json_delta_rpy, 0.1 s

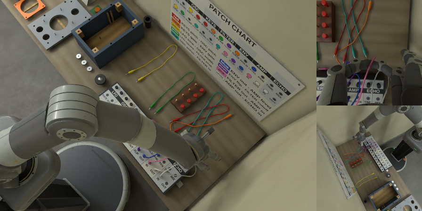R 550 -399 91, 34 -1 -94, -16 -99 -5, 0, tips 0 -10 158, 30 96 176, 0 6 161, -30 96 176. Base. Camera 311 -425 1184, 23 22 -95, 66 -75 -2

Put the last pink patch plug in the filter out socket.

{"arm": {"position": {"x": 9.7, "y": -3.6, "z": 10.8}, "rotation": {"roll": 2.0, "pitch": 0.8, "yaw": -0.3}}}
